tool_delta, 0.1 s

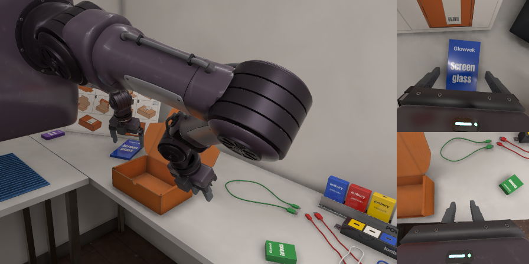R 46 454 717, 34 84 42, 78 0 -63, 34. L -246 547 1213, 8 94 33, 97 0 -24, 110. Base. Camera 1387, 3 37 93, 100 -8 0

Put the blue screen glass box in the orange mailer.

R500500500500500500500 L494499517500501500497
